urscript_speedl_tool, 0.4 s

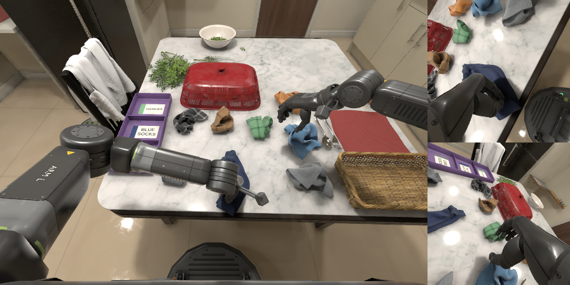R 252 465 424, -1 100 0, -64 -1 77, 44, tips 15 18 124, 21 76 125, 4 77 125, -12 77 122, -27 79 109. L 51 622 224, -16 95 -28, -46 -32 -83, 0, tips 15 -44 122, 21 -54 125, 4 -52 124, -12 -51 121, -28 -53 109. Base. Head 0 52. Camera 643, 0 80 60, 100 0 0

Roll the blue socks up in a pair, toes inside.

speedl(in_tool([0.000, 0.000, 0.000, 0.00, 0.00, 0.00]), a=5) # right
rq_move(139) # right
set_thumb([0.000, 0.000, 0.000]) # right
set_index([0.000, 0.000, 0.000]) # right
set_middle([0.000, 0.000, 0.000]) # right
set_ring([0.000, 0.000, 0.000]) # right
set_little([0.000, 0.000, 0.000]) # right
speedl(in_tool([0.000, 0.000, -0.002, 0.00, 0.00, 0.00]), a=5) # left
rq_move(241) # left
set_thumb([-0.001, 0.011, 0.003]) # left
set_index([0.003, -0.010, 0.003]) # left
set_middle([0.003, -0.010, 0.004]) # left
set_ring([0.000, -0.008, 0.000]) # left
set_little([0.000, -0.009, 0.000]) # left
set_base([0.000, 0.000, 0.000])
set_head([0.00, 0.00])
